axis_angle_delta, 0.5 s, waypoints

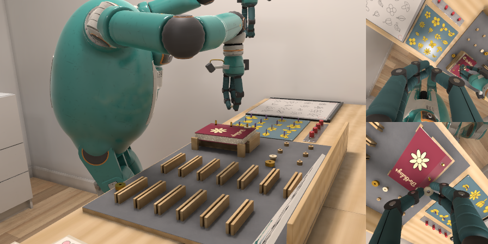R 377 -238 135, 1 -1 -100, -21 98 -2, 9, tips 0 -13 145, 12 13 146, -12 12 146. L 468 -18 336, 0 0 -100, -1 -100 0, 0, tips 0 5 145, 12 -3 146, -12 -3 146. Base. Camera 208 -1293 375, 1 97 -26, 100 -2 -5

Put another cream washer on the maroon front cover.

right position: -1.0 1.0 -0.9; rotation: 0.25 0.55 0.80 1.2; gripper: 0.0; thumb: 0.0 0.8 -0.4; index: 0.0 -0.5 -0.2; middle: 0.0 -0.6 -0.2
left position: 0.0 0.0 0.0; thumb: 0.0 -0.1 -0.1; index: 0.0 0.1 0.0; middle: 0.0 0.1 0.0
